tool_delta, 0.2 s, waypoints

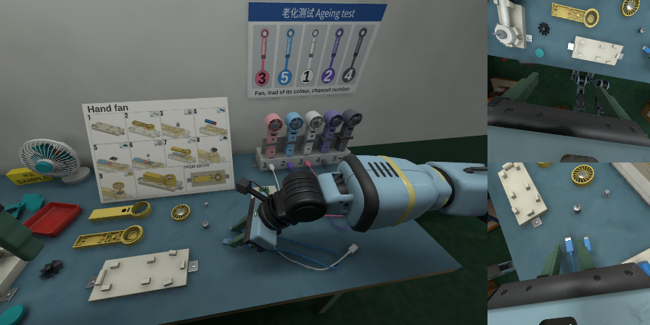R -20 413 240, -61 79 9, 16 0 99, 30. L -321 217 103, 0 100 0, 99 0 10, 110. Base. Camera 452, 0 61 79, 100 0 0

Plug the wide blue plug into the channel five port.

R492499515 L500500500
